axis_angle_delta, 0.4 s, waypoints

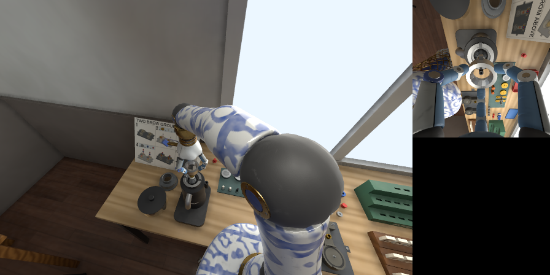R 346 310 324, 0 0 -100, 87 -50 0, 54, tips 0 -34 146, 31 17 146, -31 18 146. Base. Camera 19 170 845, 68 16 -71, 23 -97 0

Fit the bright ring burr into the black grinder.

position: -0.2 0.4 -2.8; gripper: 4.0; thumb: 0.0 1.5 -0.5; index: -2.1 -1.0 -0.8; middle: 2.1 -1.2 -0.9
